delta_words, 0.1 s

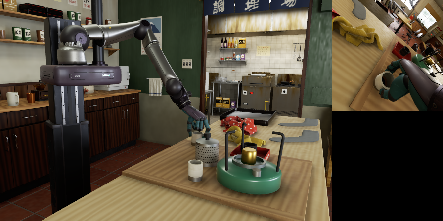R 144 308 1130, 0 100 0, 87 0 -49, 50, tips 15 15 124, 24 79 125, 6 79 125, -10 40 66, -21 39 60. Base. Camera 368, 0 17 98, 100 -1 0

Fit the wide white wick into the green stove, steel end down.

R down 1 close 17t501520497i499490499m500491498r500500497l501500497
